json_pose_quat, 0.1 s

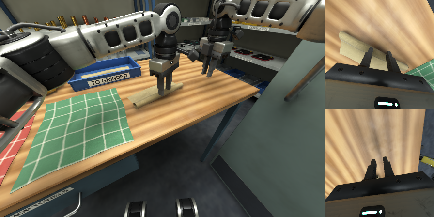R 558 -216 916, 0 0 -100, -91 -41 0, 21. L 479 -30 889, 0 0 -100, -81 59 0, 38. Base. Head -3 43. Camera 123 -4 1120, 73 -4 -68, -5 -100 0
{"right": {"position": [0.558, -0.216, 0.916], "rotation": [0.001, 0.838, -0.545, 0.001], "gripper": 0.021}, "left": {"position": [0.479, -0.030, 0.889], "rotation": [0.002, -0.452, 0.892, 0.000], "gripper": 0.038}, "base": [0.000, 0.000, 0.000], "head": [-0.050, 0.751]}

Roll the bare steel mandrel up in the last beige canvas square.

{"left": {"position": [0.479, -0.030, 0.886]}, "head": [-0.047, 0.751]}
